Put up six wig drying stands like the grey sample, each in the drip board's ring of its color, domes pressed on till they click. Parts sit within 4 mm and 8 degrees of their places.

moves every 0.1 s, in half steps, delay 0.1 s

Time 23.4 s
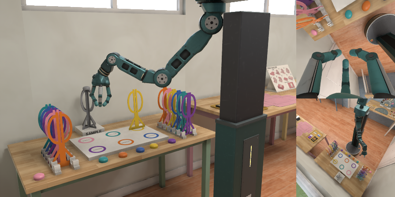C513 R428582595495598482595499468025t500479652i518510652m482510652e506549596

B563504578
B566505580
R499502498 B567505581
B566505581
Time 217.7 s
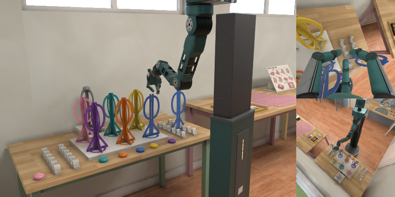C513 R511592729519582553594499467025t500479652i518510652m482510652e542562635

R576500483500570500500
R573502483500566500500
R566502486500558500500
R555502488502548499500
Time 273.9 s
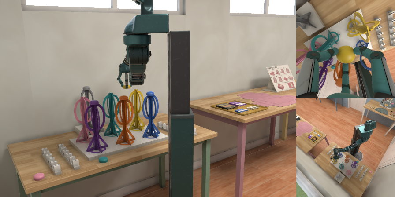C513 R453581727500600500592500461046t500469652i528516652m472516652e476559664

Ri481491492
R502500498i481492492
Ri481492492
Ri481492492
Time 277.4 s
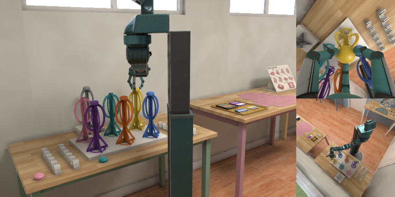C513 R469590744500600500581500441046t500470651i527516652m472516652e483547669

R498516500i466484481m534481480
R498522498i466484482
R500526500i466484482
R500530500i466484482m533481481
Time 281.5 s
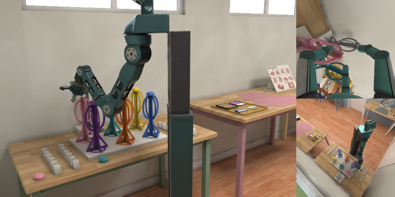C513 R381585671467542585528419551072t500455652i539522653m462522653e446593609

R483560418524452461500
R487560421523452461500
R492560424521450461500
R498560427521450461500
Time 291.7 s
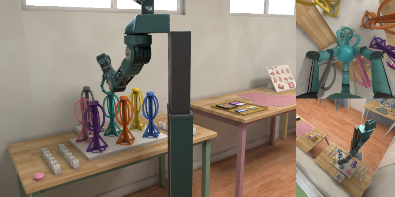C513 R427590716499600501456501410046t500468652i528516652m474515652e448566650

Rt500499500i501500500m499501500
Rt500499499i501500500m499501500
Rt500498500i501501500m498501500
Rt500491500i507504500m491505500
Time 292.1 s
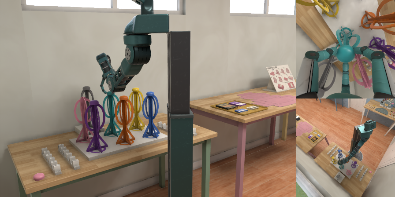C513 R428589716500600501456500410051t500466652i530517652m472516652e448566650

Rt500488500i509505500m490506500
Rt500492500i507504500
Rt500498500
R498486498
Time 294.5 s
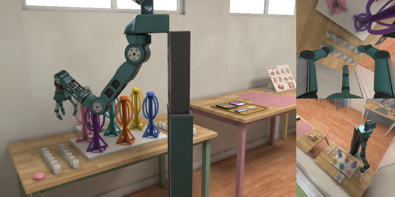C513 R371610631509599506564499423072t500456652i538522652m461522652e433586600

R458574400494462501500
R458574398493462503500
R458572396493462503500
R460572396493462503500
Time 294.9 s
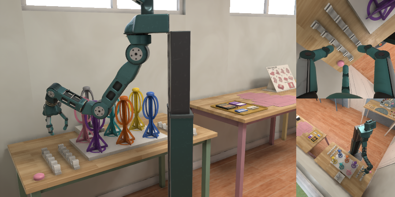C513 R362626610508600505582496443072t500456652i538522652m461522652e435588591

R460570396495462505500
R464572397495462507500
R470576398495462507500
R479578407495466507500
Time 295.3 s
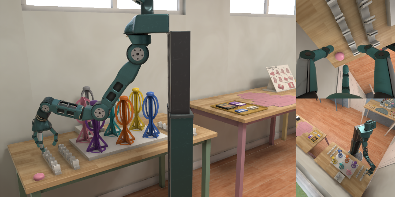C513 R355641588505600503595496468072t500456652i538522652m461522652e434588585

R488574421495470507500
R495564442495478505500
R500548464497486504500
R499528484497492504500
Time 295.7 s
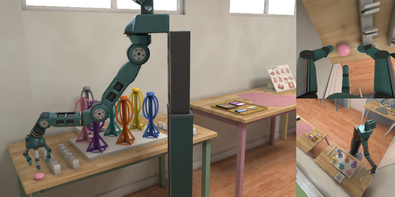C513 R353655573502600501599498487072t500456652i538522652m461522652e434587581

R499514494
R500504500
hold
hold
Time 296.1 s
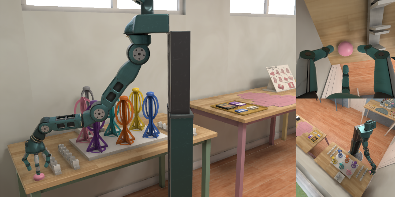C513 R352658572500600500599500489072t500456652i538522652m461522652e434587580

hold
hold
R500500502
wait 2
R498498500
hold
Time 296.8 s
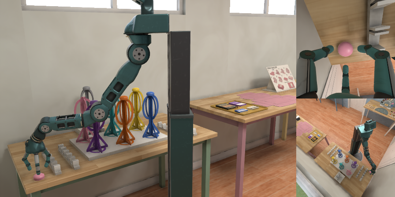C513 R352658572500600500599500489072t500456652i538522652m461522652e434587581

R500504500t500502500i498499500m502499500
R502530498t500508500i493496500m507496500
R503552496t500511500i490494500m510494500
R503552496t500511500i490494500m511494500
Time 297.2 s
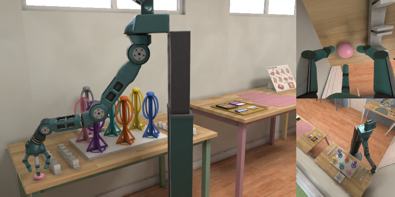C513 R353663572500600500599500489058t500463652i533519652m467519653e432586580

R500536498t500511500i490494500m511494500
R500518500t500505500m507496500
Rt500503498i492496497m507496497
Rt500505498i490494496m510495496
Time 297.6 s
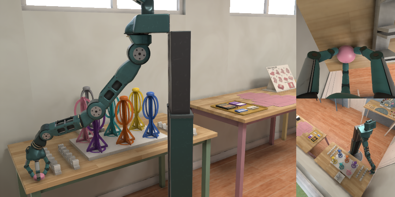C513 R352667571500600500599500489048t500468652i528516653m472516653e430584580

Rt500507497i490494496m510494495
Ri489494496m511494496
Rt500508498i488493496m513493496
Rt500508497i487492495m514492495
Rt500509497i486492495m515492495
Rt500510496i485491494m516491494
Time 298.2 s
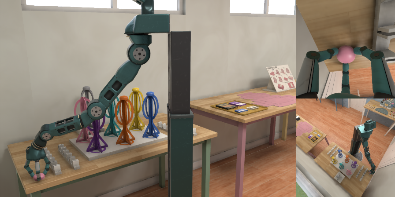C513 R352667571500600500599500489046t500470651i528516651m472516652e430585580

Rt500511497i484491494m517491494
Rt500512496i482490493m518490493
Rt500513496i481490493m519490492
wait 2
R502494500
R502476502
R498450514500504500500
R497430534500512500500
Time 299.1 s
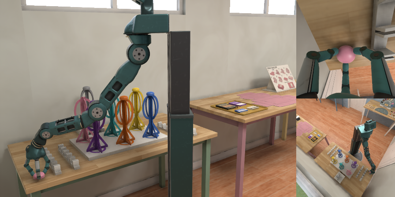C513 R352663572500600500599500488046t500470652i528516652m472516652e433587581

R496420562500522498500
R498420587500528498500
R504424600500532498500
R512430603500532498500
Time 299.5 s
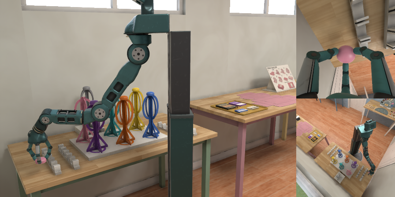C513 R352646588500600500596500470046t500470652i528516652m472516652e435589586

R518430604502532498500
R520428603502532498500
R522428603500532498500i481490492m519490492
R522426603500530498500i481490492m519490492
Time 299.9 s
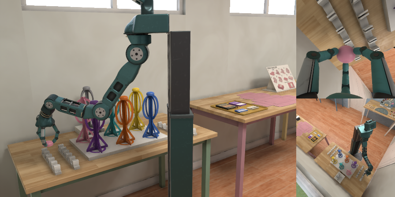C513 R356632609501600500586499449046t500470652i528516652m472516652e435589594

R524428601502530498500i481490492m519490492
R526428600502530498500i481490492m519490492
R528426600500528498500i481490492m519490492
R530426600500528498500i481490492m519490492
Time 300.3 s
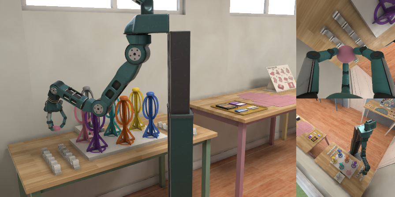C513 R362617630501600500574499433046t500470652i528516652m472516652e432585603

R531426598502528500500i481490492m519490492
R533426599502528500500i481490492m519491492
R535426597500528500500i481490492m519491492
R537426595500528500500i481490492m519491492
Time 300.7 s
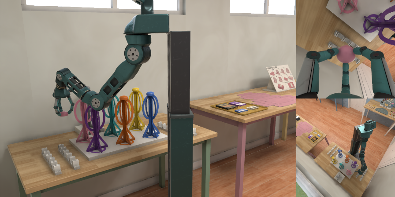C513 R368601650500600500559499419046t500470652i528516652m472516652e429579613

R540426594502528498500i481490492m520491492
R540424594502528498500i481490492m520491492
R541428594502528500500i481491492m520491492
R545438595502528500500i481491492m520491492
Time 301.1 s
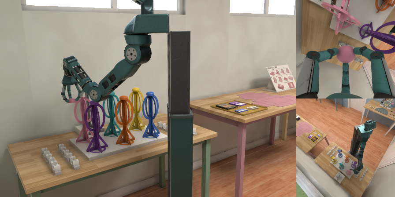C513 R377586670500600500541500409046t500470652i528516652m472516652e426570626

R546462589500526500500i481491492m520491492
R542486578500522500500i481491492m520491492
R531504558500516500500i481491492m520491492
R519512535500510500500i481491492m520491492
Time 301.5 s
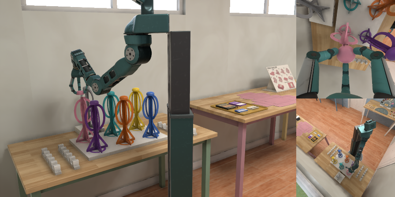C513 R385582686500600500526500403046t500470652i528516652m472516652e429565635

R508510515i481491492m520491492
R504506503i481491492m520491492
Ri481491492m520491492
Ri480491492m520491492
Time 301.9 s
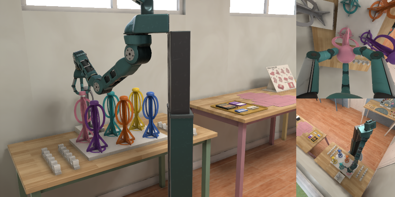C513 R386583688500600500524500403046t500470652i528516652m472516652e430565636

R500500500i480491492m520491492
R500510500i480491492m520491492
R500520500i480491492m520491492
R500524500i480491492m520491492
R500522500i480491492m520491492
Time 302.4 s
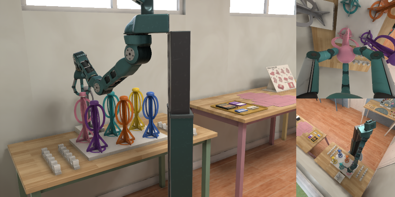C513 R386586688500600500525500403046t500470652i528516652m472516652e431567635

R500516500i480491492m520491492
R500512500i480491492m520491492
R500506500i480491492m520492492
Ri480491492m520492492
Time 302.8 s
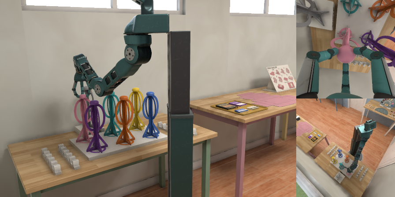C513 R386589688500600500525500403046t500470652i528516652m472516652e431568635

Ri480491492m520492493
Ri480491492m520492493
Rt500516494i477489490m524489490
R500506500t500524489i467484482m533484482
R500512500t500525488i466483481m534483481
R500516498i466483481m534483481
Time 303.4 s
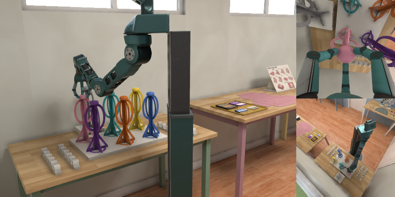C513 R386589688500600500525500403045t500470651i527516651m473516652e431569635

R500522498i466483481m534483481
R500526500i466483481m534483481
R500530500i466483481m534483481
R500530500
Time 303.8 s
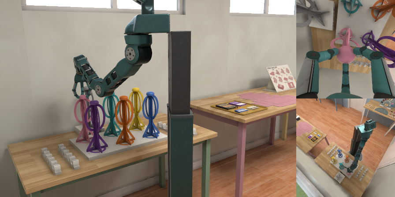C513 R386590688499600501524501403045t500470651i527516651m473516651e432569634

hold
Rt500525489i468481482
hold
R500526500t500519492i475485488m526485487
R500514500t500507498i491495497m509495497
R500502500t500499500i500500501m500500501
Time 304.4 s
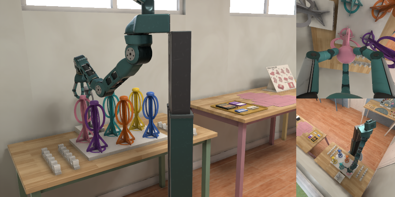C513 R386590688499600501524501403046t500470651i527516651m472516651e432569635

R498500500t500499500i501500500m499500500
Rt500499500i501501500m499501500
Rt500498500i501501500m499501500
Rt500494500i504502500m495503500
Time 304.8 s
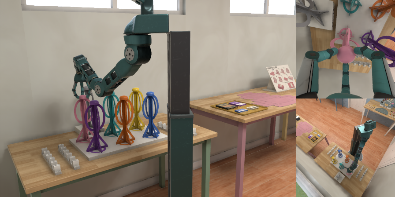C513 R386590688500600500525500403050t500468651i529517652m471517652e431569635

Rt500488500i509505500m490506500
R500500500t500490501i508504501m492504500
hold
R500488500t500496501i504502501m497502501
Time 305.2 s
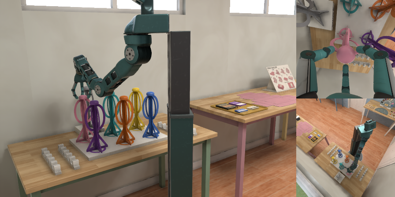C513 R386590688500600500525500403070t500456652i537521652m462522652e432569635

R500464498t500492500i508504500m493504500
R505438495505500505500t500492500i508505500m493504500
R515422484516502515500t500494500
R525414474524502524500m497502500
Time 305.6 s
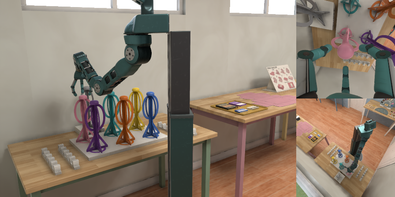C513 R387581688498600503524503403086t500448652i545526653m456525652e430567635

R532408465532500529500
R537408461534500530500
R537416461532500529500
R529430468526500525500
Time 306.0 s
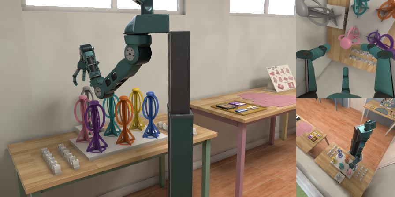C513 R393562681477594525520530407090t500447652i546527653m454527652e432573631

R522450477519498519500
R514468486510498512500
R507486495503500505500
hold
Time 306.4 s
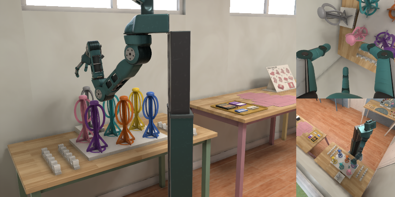C513 R397552677465587536516543411090t500447652i546527653m454527652e433574630

hold
hold
hold
hold
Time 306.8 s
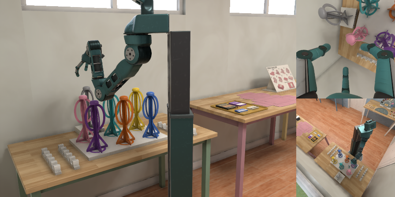C513 R397552677466587536516543411090t500447652i546527653m454527652e433573630

hold
hold
hold
hold
